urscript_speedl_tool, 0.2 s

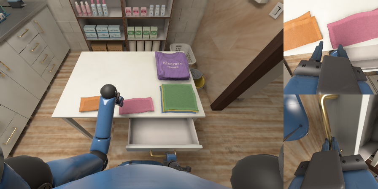R 170 872 120, 0 86 51, -1 -51 86, 11. L -160 679 404, 0 96 28, 94 10 -33, 49. Base. Head 0 55. Camera 1582, 0 82 57, 100 0 0

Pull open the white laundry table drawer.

speedl(in_tool([0.000, -0.012, -0.007, 0.02, -0.03, -0.02]), a=5) # right
rq_move(255) # right
speedl(in_tool([0.000, 0.000, 0.000, 0.00, 0.00, 0.00]), a=5) # left
rq_move(121) # left
set_base([0.000, 0.000, 0.00])
set_head([0.00, 0.00])
